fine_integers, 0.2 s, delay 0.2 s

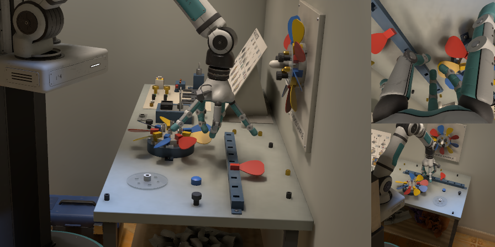R 595 66 95, -6 -6 -100, -54 84 -2, 27, tips 0 -22 147, 109 -35 133, 12 17 147, -13 17 146, -113 -37 129. Camera 1183 -1358 614, -40 86 -31, 90 43 3
59518,6567,9523,8555,-29473,581,2726,0,-2212,14657,10879,-3525,13291,1235,1743,14651,-1262,1730,14642,-11288,-3666,12916

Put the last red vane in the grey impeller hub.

67506,1229,9375,6790,-29675,386,2757,0,-2208,14661,11244,-3620,12923,1228,1711,14620,-1275,1675,14610,-11281,-3681,12919
